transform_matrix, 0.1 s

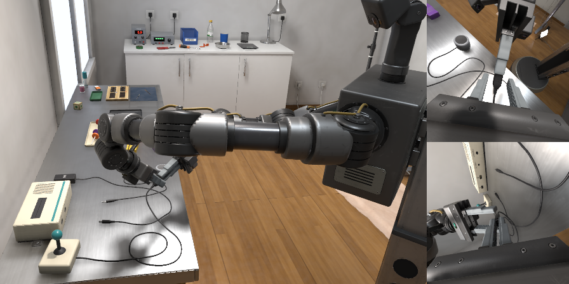R 589 293 97, 15 89 -42, -8 -41 -91, 7. L 593 322 95, -12 -70 -70, -99 17 0, 40. Camera -88 1066 708, 49 -76 -43, -83 -56 5
right matrix: 0.985 -0.082 0.151 0.589 -0.172 -0.415 0.894 0.293 -0.011 -0.906 -0.423 0.097; gripper: 0.007
left matrix: -0.117 -0.985 -0.124 0.593 -0.695 0.171 -0.699 0.322 0.710 0.005 -0.705 0.095; gripper: 0.040

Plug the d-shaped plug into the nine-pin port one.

right matrix: 0.983 -0.108 0.148 0.589 -0.180 -0.412 0.893 0.293 -0.036 -0.905 -0.424 0.098; gripper: 0.000
left matrix: -0.118 -0.985 -0.123 0.592 -0.695 0.170 -0.698 0.322 0.709 0.003 -0.705 0.094
